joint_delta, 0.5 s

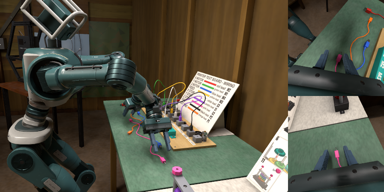R joints 105 44 -130 105 68 -96 -32, 448 -378 54, 4 -70 -71, -100 -6 0, 44. L joints 97 -4 -117 76 109 -104 5, 398 49 54, -23 58 -78, 94 35 -2, 44. Torso joints 335. Base. Camera 169 -1109 467, 25 93 -25, 97 -25 3

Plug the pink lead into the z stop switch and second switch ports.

R496494496498494498496500 L505499495518445512427500
